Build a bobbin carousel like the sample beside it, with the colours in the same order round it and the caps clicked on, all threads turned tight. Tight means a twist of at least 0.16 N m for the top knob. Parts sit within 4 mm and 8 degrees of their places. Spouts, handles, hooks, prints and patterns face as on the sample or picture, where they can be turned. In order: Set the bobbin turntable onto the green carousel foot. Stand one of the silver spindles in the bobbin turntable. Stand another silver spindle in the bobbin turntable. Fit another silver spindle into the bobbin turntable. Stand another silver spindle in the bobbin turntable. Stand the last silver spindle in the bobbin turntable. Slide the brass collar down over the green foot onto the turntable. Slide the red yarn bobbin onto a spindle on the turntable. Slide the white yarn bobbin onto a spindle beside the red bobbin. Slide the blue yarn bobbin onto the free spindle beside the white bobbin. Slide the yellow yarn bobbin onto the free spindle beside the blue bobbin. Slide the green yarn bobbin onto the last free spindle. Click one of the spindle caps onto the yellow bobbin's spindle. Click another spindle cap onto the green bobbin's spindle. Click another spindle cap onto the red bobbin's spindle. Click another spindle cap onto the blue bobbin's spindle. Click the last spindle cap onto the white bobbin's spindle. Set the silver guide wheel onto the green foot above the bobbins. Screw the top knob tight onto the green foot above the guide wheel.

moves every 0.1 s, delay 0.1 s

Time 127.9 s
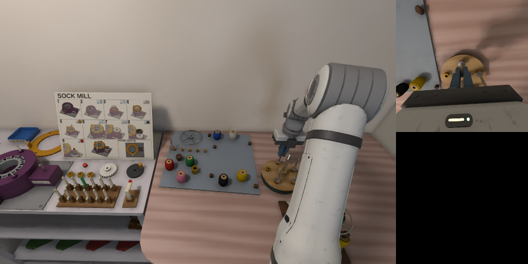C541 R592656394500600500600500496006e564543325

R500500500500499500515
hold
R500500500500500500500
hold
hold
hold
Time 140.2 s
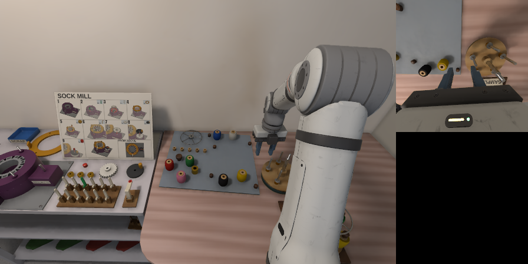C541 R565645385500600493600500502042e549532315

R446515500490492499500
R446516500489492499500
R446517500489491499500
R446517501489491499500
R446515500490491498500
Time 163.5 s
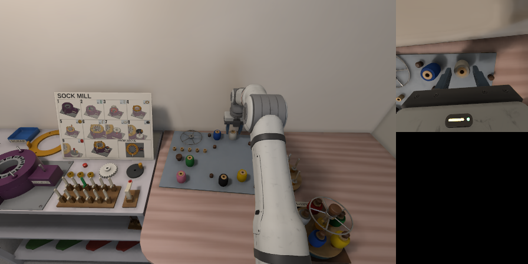C541 R548667443500599510600500497051e543572352

R500501500
hold
hold
R500500500500500500485
hold
hold
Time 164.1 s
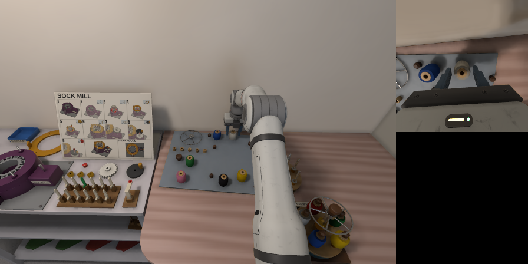C541 R548668443500599511600500497050e543573352

hold
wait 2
R500493499
R501485497
R506475489500499500500
R511469480500498500500
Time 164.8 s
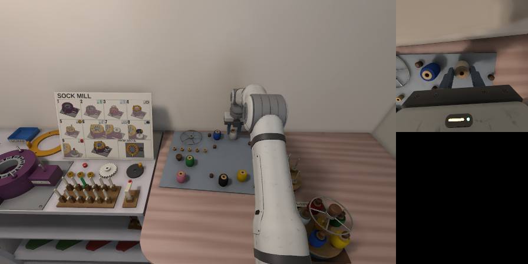C541 R548666442500599510600500497039e543571351

R517468470500497500500
R520472463500496500500
R522477458500496500500
R524479457500496500500
R524481456500495500500
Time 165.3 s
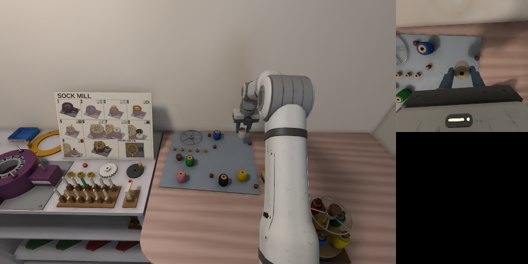C541 R556652427500599511600500502039e547552338

R524483456499495500500
R524484456499495500500
R524483457499495500500
R523483457500495500500
R522485459500496500500
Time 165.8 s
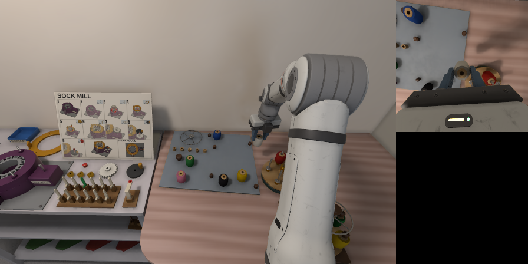C541 R569643404499599511599500511039e552536321

R518488467499497500500
R513491476499498500500
R508494486
R504497492
R502499497
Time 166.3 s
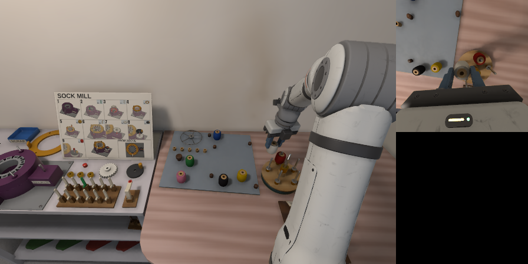C541 R577637389498599511599500516039e554529308

hold
hold
R500499500
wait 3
R500505494
R501510490
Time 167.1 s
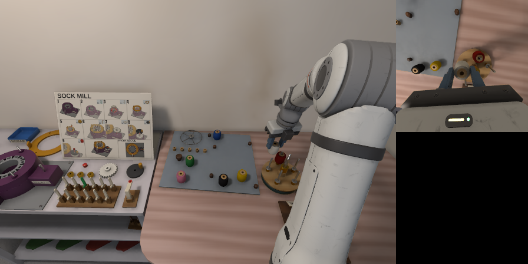C541 R577637388498599511599500516039e554529308

R501514490
R501516494
R500522497
R500526499
R500531500500499500500
